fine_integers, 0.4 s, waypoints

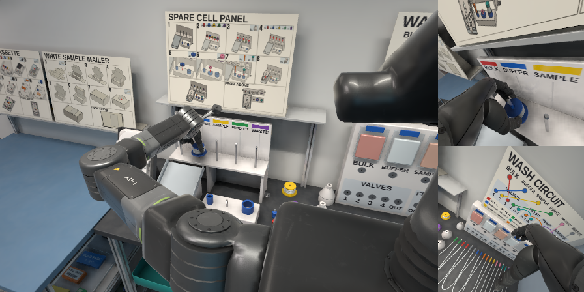R 450 -227 1345, -1 0 -100, 100 0 -1, 96, tips 15 -12 123, 21 106 124, 4 106 125, -13 107 122, -28 104 102. L 598 496 1012, 27 -15 -95, -67 -74 -8, 36, tips 16 -19 124, 25 -70 125, 6 -69 125, -10 -43 56, -22 -42 51. Base. Camera -209 125 1567, 80 28 -53, 32 -95 -2
44994,-22666,134467,-22190,-22176,44,9600,1496,-1194,12310,2111,10563,12424,395,10617,12531,-1254,10667,12163,-2815,10435,10223,59758,49602,101243,28524,-11240,4791,3602,1633,-1873,12437,2470,-7001,12523,595,-6949,12534,-1010,-4275,5562,-2201,-4211,5068,0,0,0

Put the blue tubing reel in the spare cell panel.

44944,-22756,134462,-22194,-22191,18,9600,1493,-1193,12310,2112,10562,12425,394,10616,12531,-1256,10666,12164,-2816,10434,10224,59758,49602,99043,28515,-11243,4961,2148,1827,-4174,11930,2287,-5956,12261,631,-5837,12120,-1023,-4296,5548,-2100,-4064,5180,27,-79,-4
